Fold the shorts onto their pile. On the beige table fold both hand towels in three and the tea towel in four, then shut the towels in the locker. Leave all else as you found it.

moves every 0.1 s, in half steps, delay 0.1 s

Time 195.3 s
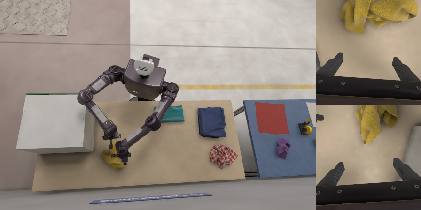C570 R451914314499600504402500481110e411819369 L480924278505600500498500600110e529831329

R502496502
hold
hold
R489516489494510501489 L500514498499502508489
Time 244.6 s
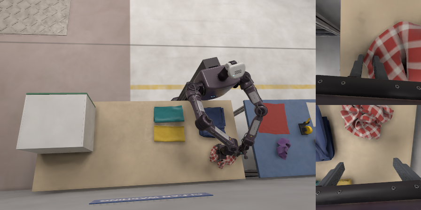C570 R671909284500600500501500400109e613815328 L741965284500594466400500500022e751854368

hold
L498500502
L498500502500500500494
L496500504
L496500504
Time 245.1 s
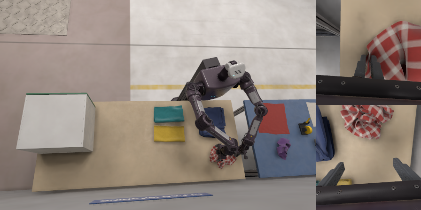C570 R671909284500600500501500400109e613815328 L741965283500594465400500500011e751854368

hold
L498500504502500500497
L496500504
L496500502500500500500
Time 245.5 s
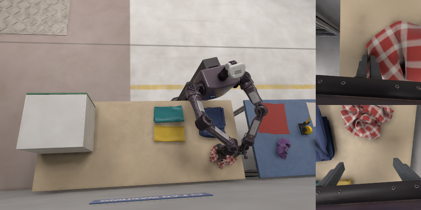C570 R671909284500600500501500400109e613815328 L741965284500594466400500500005e751854368

hold
hold
L498500504500500500495
hold
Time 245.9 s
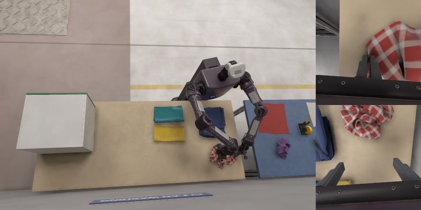C570 R671909284500600500501500400109e613815328 L741965283500594466400500500005e751854368

hold
hold
hold
hold
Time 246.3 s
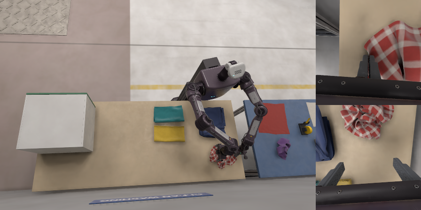C570 R671909284500600500501500400109e613815328 L741965283500594466400500500002e751854368

hold
R477482508499502494500 L486462505502508500500
R455468512501504488500 L475426508502514500500
R445460515501504486500e416480508 L469406507502516500500
R445462517499502486500e423482513 L469408509504518500500
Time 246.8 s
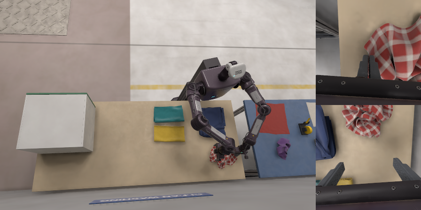C570 R665905285505600500499500400109e604813328 L737955284498594467400500506002e754849369

R449464517499502486500e425488515 L472408507504520500500
R453470514501502486500e429496517 L476412506502518500500
R457470514501504488500 L476412504500520498500
R457472516501504490500 L478412506500520496500
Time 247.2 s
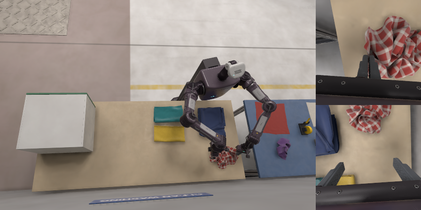C570 R654897288516599499497500400109e586810332 L731936285494595469402501521002e757836370

R458470518499504490500 L476410506498522496500
R456472518499504490500 L474410506498522496500e495448507
R456474518499504490500 L476410506495522494500e490448505
R456474518499504492500 L476410504495524492500e489448507
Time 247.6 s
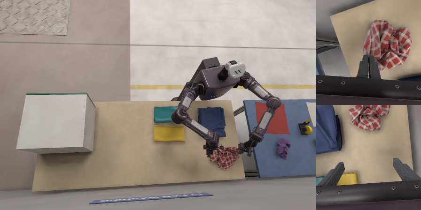C570 R645891291524597498494499400109e571810338 L726916286492594468407505536002e758824373

R458476518499504492500 L478412504495522494500
R461478518501506492500 L480412506497522494500
R463478516501506490500 L482412506497524494500
R465478517499504490500 L484410505495524494500
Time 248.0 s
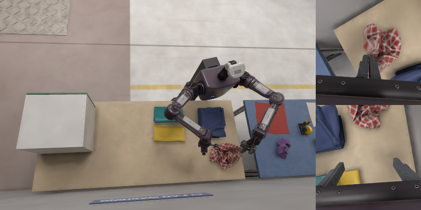C570 R635886294530595497490500401109e559813345 L721897286491594467415511552002e758813376

R467478517499504492500 L487410507495522494500e487456515
R469478517499504492500 L489408507495522494500e483454516
R471478517499504492500 L493410509495522494500e483458516
R475480516499504492500 L495410507495520492500e481460516
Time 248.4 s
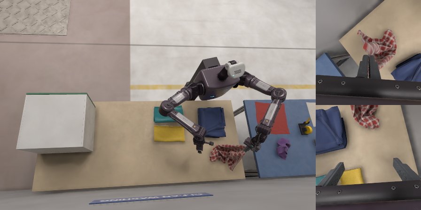C570 R628882297537593495487500401109e550817353 L718877287490593465426516565002e756803380

R477480516497504492500 L495410509495520492500e479462514
R477480514497502492500 L495410509493520493500e479462516
R477482514499502492500 L497410508493520493500
R479482516499504494500 L499410508493520493500
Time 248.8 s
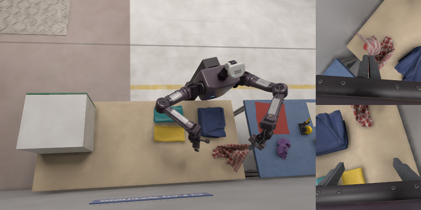C570 R622878300543590493484500401109e543822359 L717857288489592463438523575002e752794385

R481482516499504494500 L499408506495520492500
R483482514499502492500 L497408506495520492500
R483484514499502492500 L497410506493520493500
R485486513497504492500 L499410506493520491500e455464512
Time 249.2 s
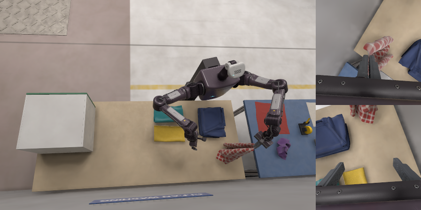C570 R618874302548588491482500402109e539827365 L716837289489591461451529582002e747786389

R487486513497504492500 L501408506493520491500e447464511
R489486513499502494500 L501414506495518492500e446472505
R495490509500502496500 L502446504498510496500e464486499
R500496504 Le485498495
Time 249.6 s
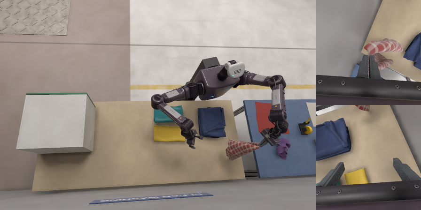C570 R614871305552585489480500402109e536832369 L715818290489590459465535587002e737779392

hold
hold
hold
hold
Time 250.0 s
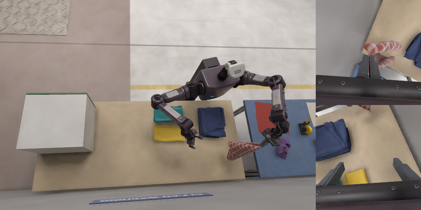C570 R615871304552585489479500402109e536832370 L716818289488590459465535587002e736778392

L499498508
R501496506 L501498510
hold
hold
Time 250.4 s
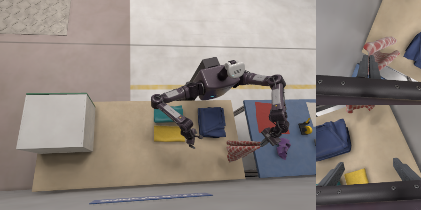C570 R614871305552585489479500402109e536832370 L715818290489590459465535587002e736778393

L502500504
hold
L500500504498502500500
R500494504 L500494504
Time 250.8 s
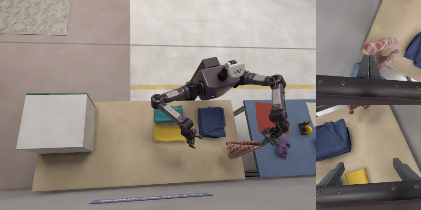C570 R615871305552585489479500402109e536832370 L715818290489590459465535587002e736778393

R502482504e504478496 L502482504500500500500e493488493
R502466504e504460496 L502466504e493470493
R502452504e504450496 L502454504e493458495
R500446504e503448494 L503446506e487456493
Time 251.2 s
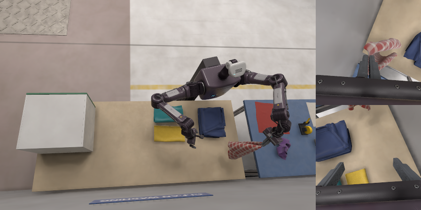C570 R615866305552585489479500402109e536828370 L715813290488590458466536587002e736775393

R500448504e503450494 L503448506e489458493
R500454504e503452494 L502454504e493460493
R502456504e503452494 L500456504e495460494
R502458502e502454496 L500458504e495460494
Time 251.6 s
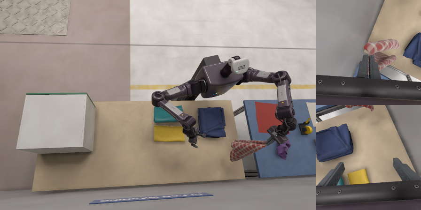C570 R614855305552585489479500402109e536818370 L715802290488590458466536587002e735765393

R502458504e502454496 L502458504e495460494
R502458504e502454496 L502460504e497462494
R502466504e502458498 L503468506e503464494
R500482504e502472498 L503482506e505478493
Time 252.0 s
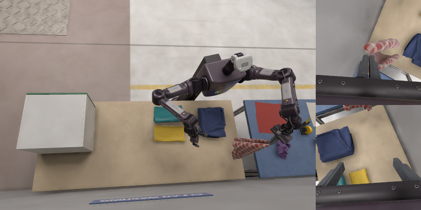C570 R615846305552585489479500402109e536809370 L715793290488590458466536587002e735755393

hold
hold
hold
hold
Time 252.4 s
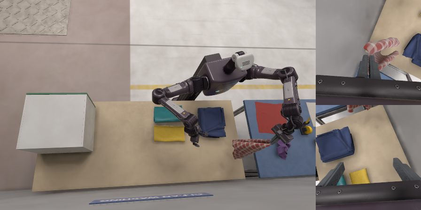C570 R615845305552585489479500402109e536806370 L715792290488590459466536587002e737752393

hold
hold
hold
hold
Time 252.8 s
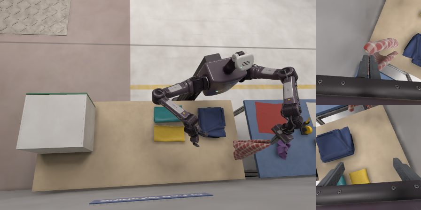C570 R614845305552585489479500402109e536806370 L715792290488590458466536587002e737752393

hold
R524482520497504490500
R546466538494510482500
R553460547492514479500
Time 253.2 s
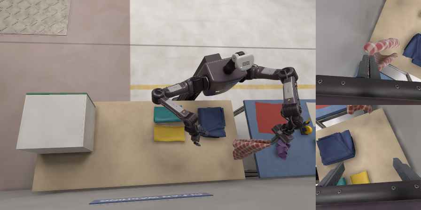C570 R618843307556582487477500403109e535808371 L715792290488590459466535587002e737752393

R555458547492514479500
R554458545492512479500
R554460545494512478500
R554462543494512476500
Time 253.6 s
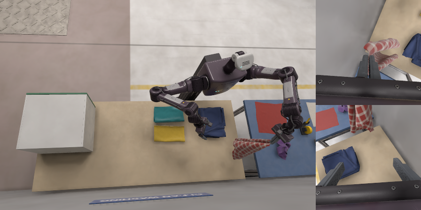C570 R629834317566571476467499406109e533816378 L715792290488590458466536587002e737752393

R550464539492512479500
R531476527495508486500
hold
hold
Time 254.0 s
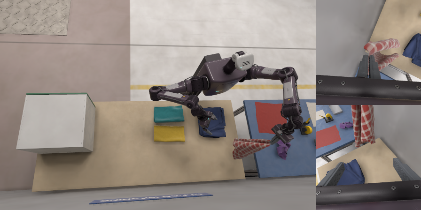C570 R637828323572562468459500409109e532821382 L715792290488590459466536587002e736752393

hold
hold
L502500504
R502498504
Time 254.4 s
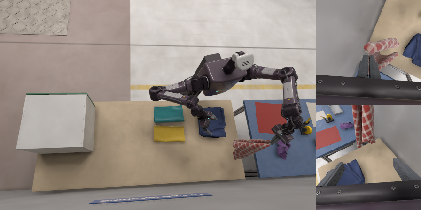C570 R637828323572561468460500408109e532821382 L715792290488590459466536587002e736752393

R504500504
hold
hold
hold
hold
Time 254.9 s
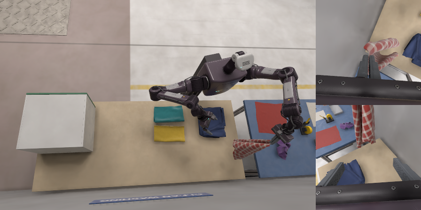C570 R637829323572561468460500408109e532821382 L715792290488590458466536587002e736752393

hold
hold
hold
hold
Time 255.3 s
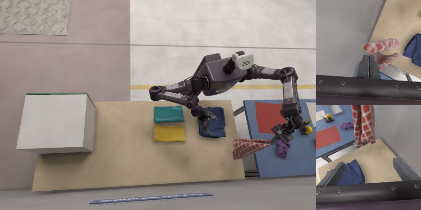C570 R637829323572562468460500408109e532821382 L715792290488590459466536587002e736752393

hold
hold
hold
hold
R502502500500498500500 L501498506499512494500
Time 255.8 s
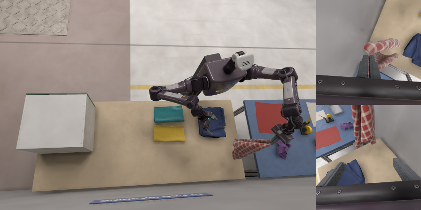C570 R637829323572561468460500408109e532821382 L715792290488590459466536587002e736752393

R504506498 L499500506501524490500
R504508498500496498500 L499500506501528488500
R504506498 L499500506501530486500
R504506498498496498500 L501498508501530486500
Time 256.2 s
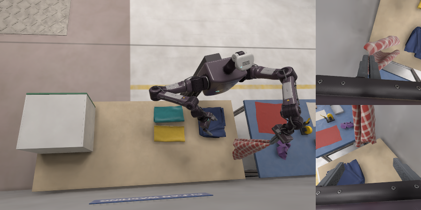C570 R638830322573561470461500408109e532821382 L715793290488591461481537591002e734752392

R504508498e502506496 L501498508501528488500
R504508498500498500500 L501500508501528488500e483504488
R504506498500498500500 L501500508501528488500
R504508498500496498500 L499502506501528488500
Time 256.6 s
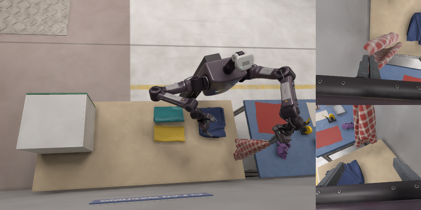C570 R638832321574560471463500407109e532822381 L714793291489593464505537593002e730751392

R504508498500496498497 L499500506501528488500
R502508498 L499500508501528488500
R502508498498498500500 L499500508501530486500e477504488
R504508500498496498496 L501500508501530486500
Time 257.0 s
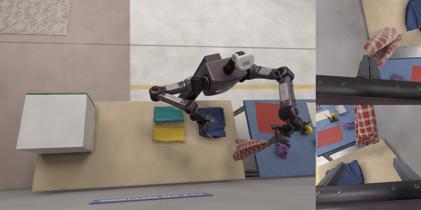C570 R639834319575560473466500406109e532822382 L714793291491594467528534590002e727750392

R506508497 L501500508501528488500
R504508498500496500500 L501498506501528488500
R504508498500496500500 L501500508501528488500e485504489
R504506498500498498500 L499500508499528488500e491504491
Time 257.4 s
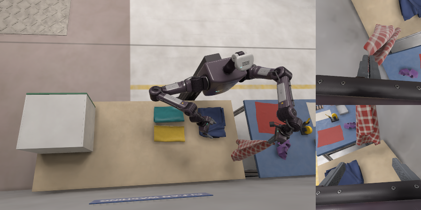C570 R639836318577559474468500405105e532822382 L713793292493595470550529581002e723750391

R504506498498498498500 L499502506499528488500e491504495
R502508498498496498497 L499500508499530488500
R502508498 L499500508499530490500e491504493
R504508498500498500500 L501500508499528490500e491506491
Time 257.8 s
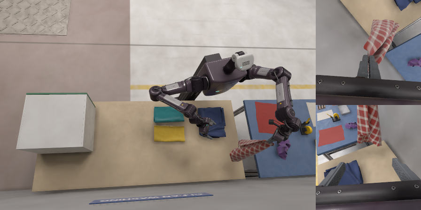C570 R640838316578558476471500404105e532822382 L713793293495596471569524568002e721749391

R504508498500496500496 L501502506499528488500e491504493
R504508498500496498500 L501500506499530488500
R502508498 L501500508499530488500
R502508498500498498500 L501500508499528488500e493504495
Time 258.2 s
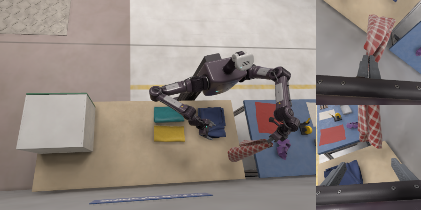C570 R640840315579557478473500404101e532821381 L712794293497596471584518551002e720749391

R504506498498496498500 L499500508499528488500e493506491
R504508498 L499500506499528490500e493504495
R502508496500498500497 L501500506499528490500
R504506498500496500500 L501500508499530490500e498502496
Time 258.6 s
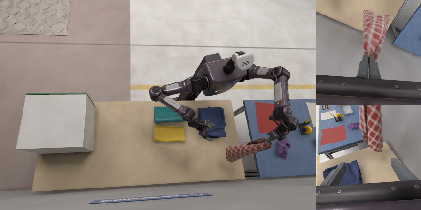C570 R640843314580556479475500403101e532820381 L712794294499596471595510531002e720749391

R504508498 L501500508497530490500e503504494
R502508498500498498500 L501500508497530490500e506502495
R502508498500496498500 L501500508497530490500e504500498
R504506498 L499498508497530492500
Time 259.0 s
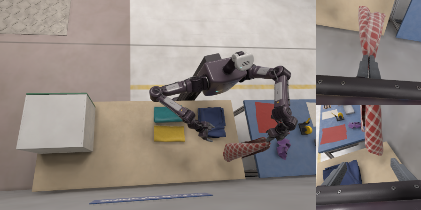C570 R641845312581556481477500403098e532819380 L711794294500595470600502508002e721749392

R504508498500496500500 L499500506497530492500
R502508498498496498500 L501500506497530492500e508504495
R502508498498498498497 L501502508497530492500
R504508498500498498500 L501500506497530492500
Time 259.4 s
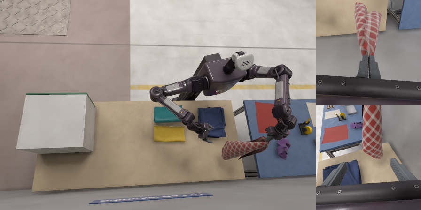C570 R641847311582555483480500402098e533818379 L711794295499595469599496485002e723748393

R504508498 L499498508497530492500e506504495
R502508498500496500500 L499500508499530492500e507506493
R502508496 L501502506499530492500e506504495
R504506496500496498500 L501500506497530492500
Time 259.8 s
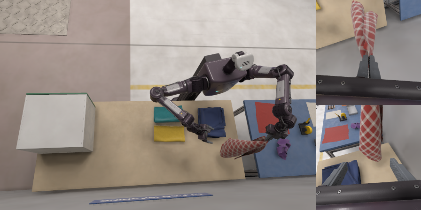C570 R641849310583554485482500402095e533817378 L710795296498595468592489463002e726748394

R504508498 L499500506497530492500
R504508498498498498500 L499500508497530494500e509506493
R504506498498496498497 L499500508497530494500e513510489
R504508498 L501500508497530494500e507506491
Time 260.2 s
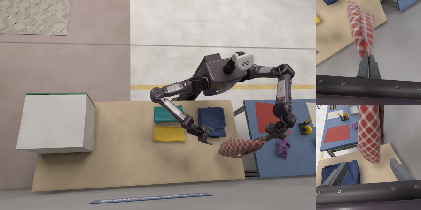C570 R642851308584553487484500401095e533816376 L710795296496594467581484443002e728748395

R504508498500498500500 L501500506500530496500
R502508498500498500500 L501500506500530496500
R502508498500496498500 L501498508498532496500e507506491
R502506498 L499498508500532496500e507508493
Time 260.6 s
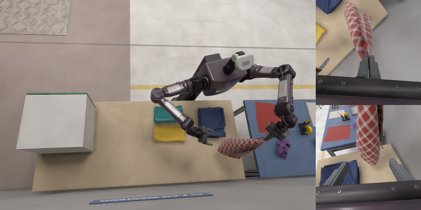C570 R642853307584553489487500401092e534814374 L709796296492594468565480427002e730749395

R504506498500498500500 L501500508500530498500
R504508498500496500500 L499500506500530496500
R504508498500496498497 L501500506500530496500
R502508498 L499500506500532496500
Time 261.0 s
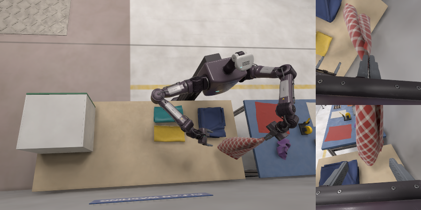C570 R643855306585552491490500401092e534812372 L709796297487594470545478414002e731749395

R502506498498498498500 L499500508498532498500
R502506498500496498500 L499500508498530496500
R504508498500496500500e506494481 L503500508500530496500
R504508498e506496483 L501500506500532496500
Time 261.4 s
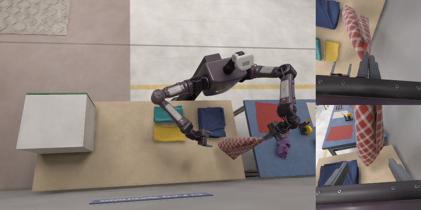C570 R643857304586550493492500400089e535811371 L708796298483595472523477406002e731749396

R502508498500498498500e503498486 L499500506500528498500
L501500506500518498500
L503500506
R502496504
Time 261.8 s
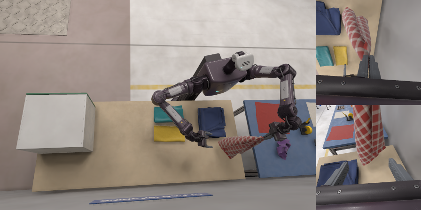C570 R643859303587550495494500400089e536811369 L708796298480595476504476403002e730748396

hold
hold
hold
L502500502
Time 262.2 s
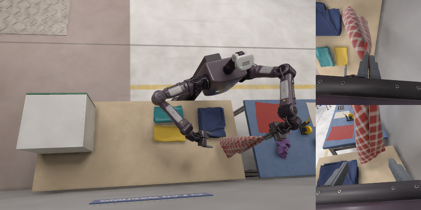C570 R643859303587550494493500400089e536811369 L708796298480595476503476403002e730748396

L502500502
hold
L502498504
hold
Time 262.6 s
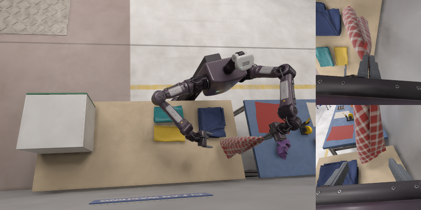C570 R643859303587550494493500400089e536811369 L708796298480595476503476403002e730748396

hold
hold
hold
hold
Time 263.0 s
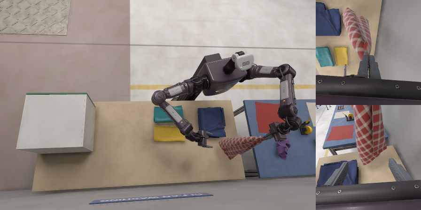C570 R643859303587550494493500400089e536811369 L708796298480595476503476403002e730748396

hold
hold
hold
hold
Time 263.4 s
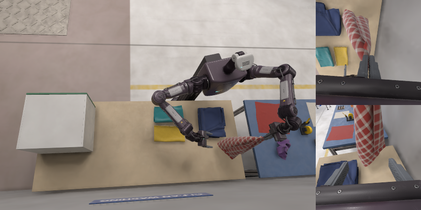C570 R643859303587550494493500400089e536811369 L708796298480595476503476403002e730749395

hold
hold
hold
hold
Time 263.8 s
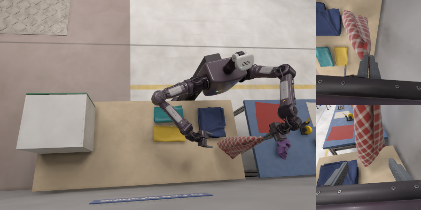C570 R643859303587550494493500400089e536811369 L708796298480595476503476403002e730748395

hold
hold
hold
hold
